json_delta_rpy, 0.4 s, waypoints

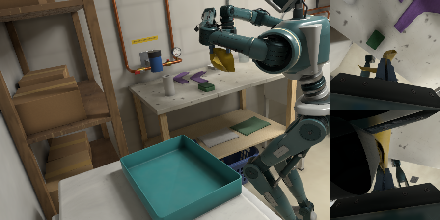R 390 -32 1102, 0 1 -100, -1 -100 -1, 4. L 494 -29 1100, 1 -1 -100, 0 -100 1, 4. Base. Camera -315 1283 1390, 64 -67 -38, -75 -64 -14

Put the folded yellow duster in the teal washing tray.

{"right": {"position": {"x": -1.2, "y": 0.4, "z": 0.0}, "rotation": {"roll": 0.0, "pitch": 0.0, "yaw": 0.1}, "grip": 0.00}, "left": {"position": {"x": 0.3, "y": -0.2, "z": -0.1}, "rotation": {"roll": 0.4, "pitch": 0.2, "yaw": 0.1}, "grip": 0.00}, "base": {"forward": -28.3, "left": 45.1, "turn_left": 13.3}}
